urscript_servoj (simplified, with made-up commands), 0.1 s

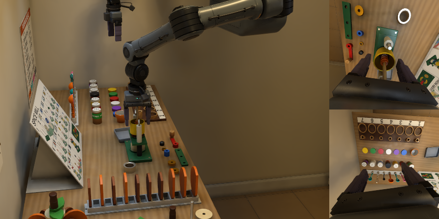R joints -13 120 -13 110 -54 18 117, 361 -534 344, 0 0 -100, 0 100 0, 94. L joints 83 3 -118 79 -60 -2 64, 455 -1 138, 0 0 -100, 97 -24 0, 72. Torso joints 678. Base. Camera 1014 1463 868, -38 -83 -40, -91 41 1
right: servoj([-0.2319, 2.0989, -0.2194, 1.9283, -0.9481, 0.3228, 2.0365])
right: rq_move(0)
left: servoj([1.4504, 0.0494, -2.0658, 1.3783, -1.0534, -0.0299, 1.1131])
left: rq_move(58)
set_torso([0.678])
set_base([0.000, 0.000, 0.0000])

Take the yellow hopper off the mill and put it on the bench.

left: rq_move(167)
